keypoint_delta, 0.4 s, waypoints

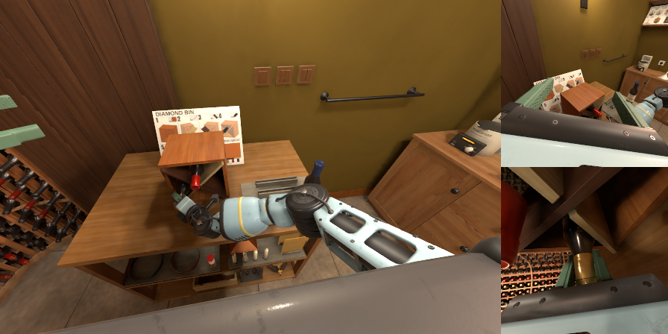R -280 528 391, -73 20 66, 32 94 7, 30. L -401 132 268, 56 11 82, 80 18 -57, 110. Base. Camera 616, 0 68 73, 100 0 0

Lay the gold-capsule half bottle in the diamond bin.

R500502500494479498506517502 L500500500 B500500500
